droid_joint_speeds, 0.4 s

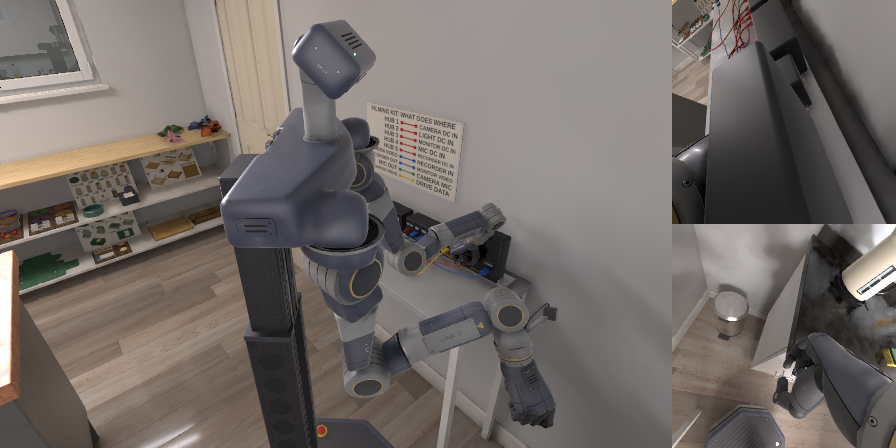R joints -45 13 36 105 -30 -101 62, 429 -187 109, -4 22 -97, 46 -86 -21, 6, tips 17 32 106, 18 62 108, 6 43 74, -10 40 66, -22 39 59. L joints -2 31 31 69 -39 -101 114, 453 400 39, 24 -7 -97, 77 -59 24, 0, tips 13 -41 104, 18 -59 108, 6 -45 63, -10 -42 56, -22 -42 51. Torso joints 724. Base. Camera 128 -698 835, -10 86 -49, 100 8 -5

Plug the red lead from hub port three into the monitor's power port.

[-0.01, -0.01, 0.00, 0.02, 0.01, -0.01, 0.00, 0.94, 0.000, 0.000, 0.000, 0.000, 0.000, 0.000, 0.000, 0.000, 0.000, 0.000, 0.000, 0.000, 0.000, 0.000, 0.000, -0.03, -0.05, 0.01, 0.07, 0.02, -0.02, 0.00, 1.00, -0.024, 0.065, 0.049, -0.019, -0.077, 0.059, 0.000, 0.000, 0.000, -0.001, 0.000, 0.000, 0.000, 0.000, 0.000, 0.000, 0.001, 0.001, 0.000]
